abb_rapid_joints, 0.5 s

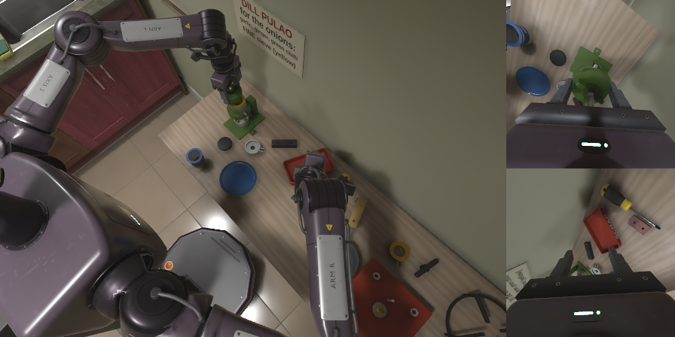R joints 56 71 -57 116 -59 -17 9, 533 -243 200, 52 25 -82, -74 -34 -58, 68. L joints 104 13 -119 61 -74 24 62, 610 130 183, 0 1 -100, 97 25 0, 67. Torso joints 827. Base. Camera 237 -373 952, 24 32 -92, 62 -78 -11
T_ROB_R: MoveAbsJ [56.0,71.3,-57.3,116.4,-59.3,-17.3,9.1], vmax, fine, tool0;
T_ROB_R: g_MoveTo 67.5;
T_ROB_L: MoveAbsJ [103.7,13.4,-118.9,60.9,-73.7,23.5,62.1], vmax, fine, tool0;
T_ROB_L: g_MoveTo 66.7;
Set_torso [826.7];
Set_base [0.0,0.0,0.0];

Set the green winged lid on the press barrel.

T_ROB_R: MoveAbsJ [55.9,71.4,-57.3,116.5,-59.2,-17.3,9.1], vmax, fine, tool0;
T_ROB_L: MoveAbsJ [100.6,11.6,-118.1,59.0,-72.4,22.3,66.3], vmax, fine, tool0;
T_ROB_L: g_MoveTo 56.5;
